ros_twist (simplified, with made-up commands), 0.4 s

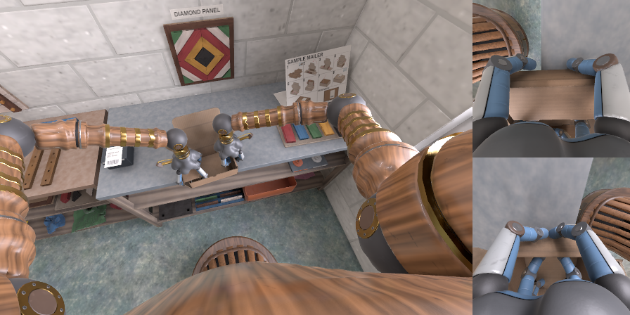R 580 -100 851, 1 -9 -100, -78 62 -7, 16, tips 0 -21 174, 14 -8 172, -4 15 171, -15 5 170. L 551 108 839, -1 -1 -100, 66 75 -1, 98, tips 0 54 178, 53 0 178, 0 -63 177, -52 0 177. Base. Camera 100 -15 1694, 49 -11 -86, -22 -97 0

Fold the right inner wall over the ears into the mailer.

right_twist: {linear: {x: 0.000, y: 0.000, z: -0.001}, angular: {x: -0.01, y: 0.01, z: 0.00}}
right_gripper: {position: 0.002}
right_thumb: {thumb_x: 0.000, thumb_y: 0.000, thumb_z: 0.000}
right_index: {index_x: 0.000, index_y: 0.000, index_z: 0.000}
right_middle: {middle_x: 0.000, middle_y: 0.000, middle_z: 0.000}
right_ring: {ring_x: 0.000, ring_y: 0.000, ring_z: 0.000}
left_twist: {linear: {x: 0.009, y: 0.003, z: 0.041}, angular: {x: -0.11, y: -0.01, z: 0.09}}
left_gripper: {position: 0.130}
left_thumb: {thumb_x: 0.000, thumb_y: 0.056, thumb_z: 0.002}
left_index: {index_x: 0.059, index_y: 0.000, index_z: 0.002}
left_middle: {middle_x: 0.002, middle_y: -0.039, middle_z: 0.002}
left_ring: {ring_x: -0.056, ring_y: -0.001, ring_z: 0.002}
cmd_vel: {linear: {x: 0.000, y: 0.000}, angular: {z: 0.000}}
